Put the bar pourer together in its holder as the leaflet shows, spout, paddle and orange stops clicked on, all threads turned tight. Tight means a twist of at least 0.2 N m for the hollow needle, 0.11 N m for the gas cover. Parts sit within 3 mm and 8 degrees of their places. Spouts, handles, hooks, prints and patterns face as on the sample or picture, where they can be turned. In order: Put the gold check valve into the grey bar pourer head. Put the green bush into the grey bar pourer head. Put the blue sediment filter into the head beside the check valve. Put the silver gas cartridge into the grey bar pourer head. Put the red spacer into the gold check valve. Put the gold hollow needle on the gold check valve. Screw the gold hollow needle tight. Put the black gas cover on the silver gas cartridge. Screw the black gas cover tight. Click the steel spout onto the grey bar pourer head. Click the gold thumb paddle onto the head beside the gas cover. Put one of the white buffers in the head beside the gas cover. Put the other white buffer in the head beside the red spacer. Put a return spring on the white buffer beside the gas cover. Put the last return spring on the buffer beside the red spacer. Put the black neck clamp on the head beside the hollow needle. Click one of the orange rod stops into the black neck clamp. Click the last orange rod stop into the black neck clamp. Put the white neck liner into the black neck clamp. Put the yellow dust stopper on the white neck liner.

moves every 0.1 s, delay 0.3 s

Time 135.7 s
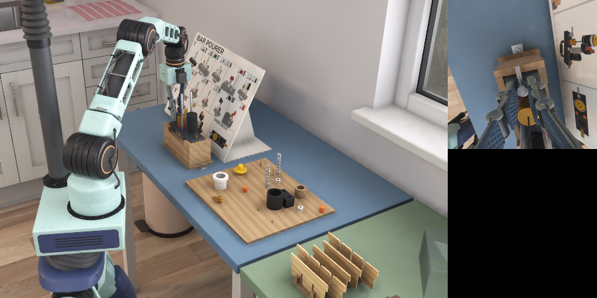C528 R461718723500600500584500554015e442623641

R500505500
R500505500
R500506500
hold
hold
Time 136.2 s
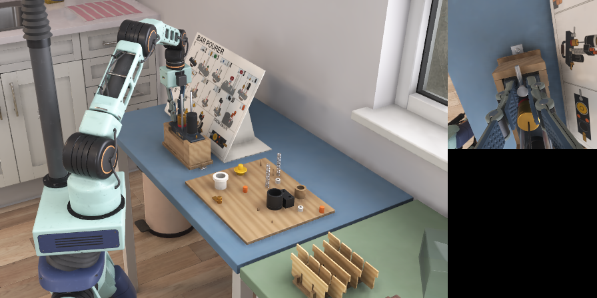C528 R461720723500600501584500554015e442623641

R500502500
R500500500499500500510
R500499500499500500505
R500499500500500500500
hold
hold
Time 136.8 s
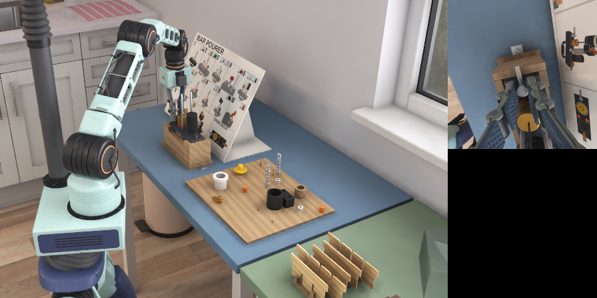C528 R461721723500600500584500554017e442623641

hold
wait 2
R500492500
R500482500
R500470500
R500461499
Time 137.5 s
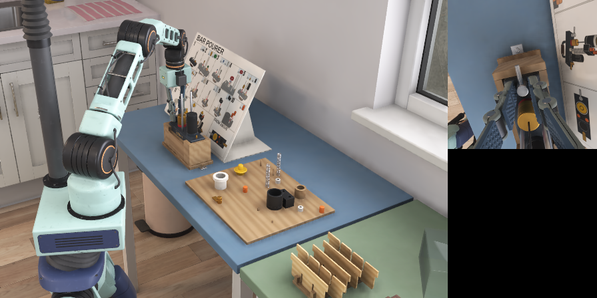C528 R461719723500600500584500554020e442623641

R500454499
R500450499
R500448500
R500449500
R500453499
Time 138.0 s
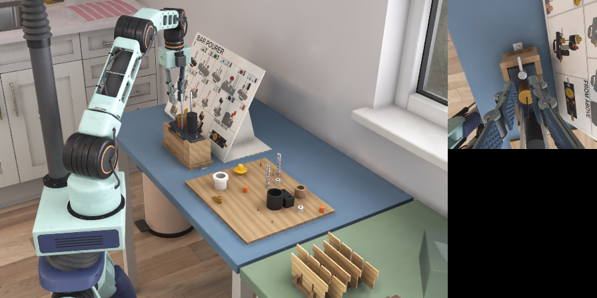C528 R461697723500600500584499554020e440618637

R501459496
R504471490
R507484482
R510499474
R512510467
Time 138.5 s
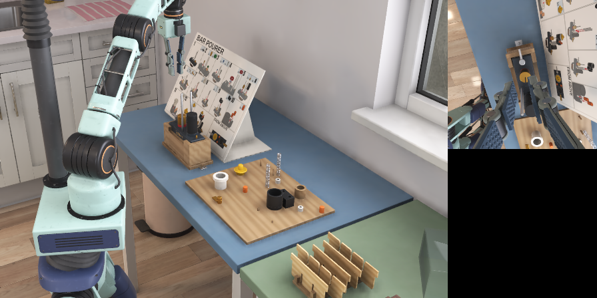C528 R461675722500600500584499554020e440618637

R515519461e496472465
R516522457
R516523457
R516523457
R516523457499501500500
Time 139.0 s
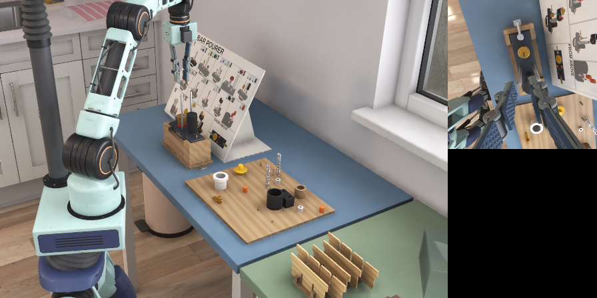C528 R469679703500600501584500554020e439603619

R517524456
R517523456
R517523457
R516523457
R516523457
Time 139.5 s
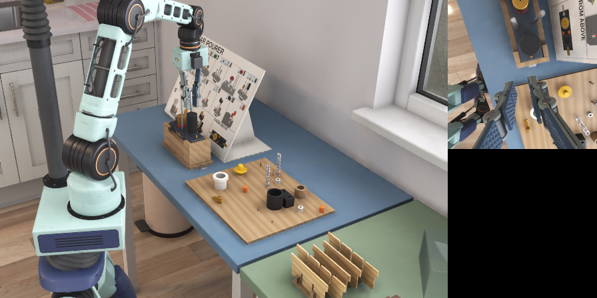C528 R477691681500600500584500554020e438596607

R517523457
R517523457
R517523457500501499500
R517523457
R517523456
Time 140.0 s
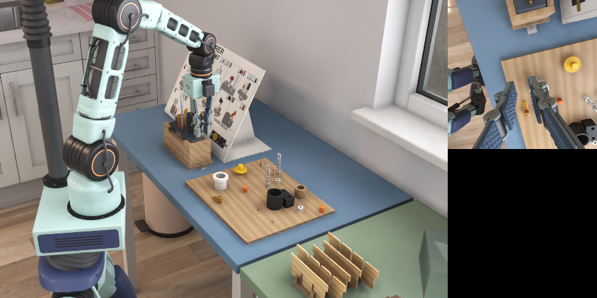C528 R487704658500600500584500554020e438593597

R516523458499500500500
R514527462
R512531468
R509534479
R505532489
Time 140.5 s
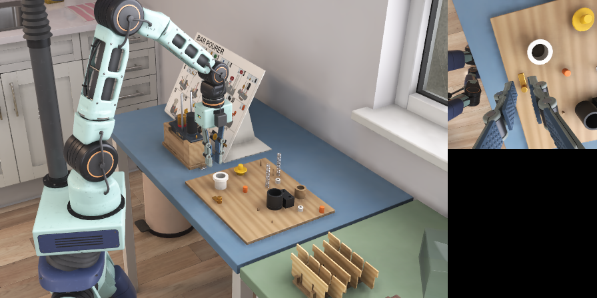C528 R496718632500600501585500553020e441592591

R502524496
R500516499
R500508500
hold
hold
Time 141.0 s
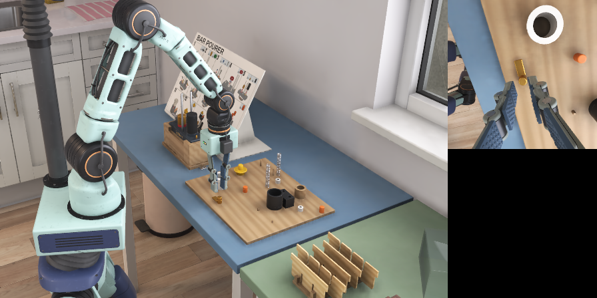C528 R499732626500600500585500553020e449596594

hold
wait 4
R500505501500501500500e501502506
R500511501
R500516501
R500518500
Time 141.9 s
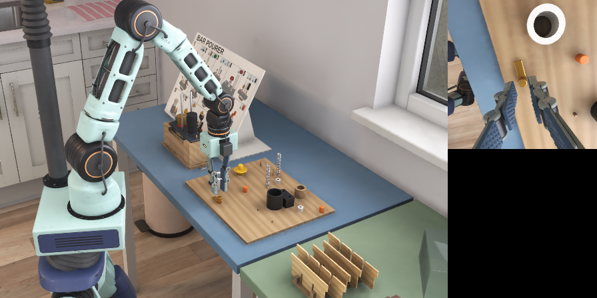C528 R499734626500600500585500553020e451597596

R500514500
R500509500
R500504500
hold
hold
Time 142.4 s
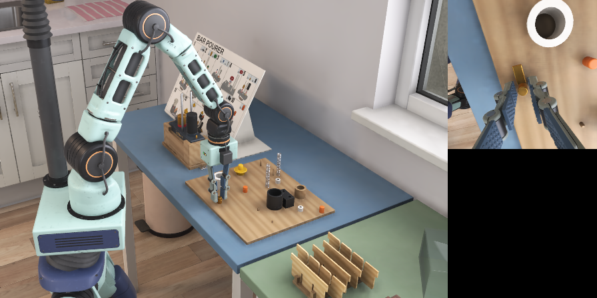C528 R499742626500600500585500552020e455600599

R500500500500500500486
hold
hold
hold
hold
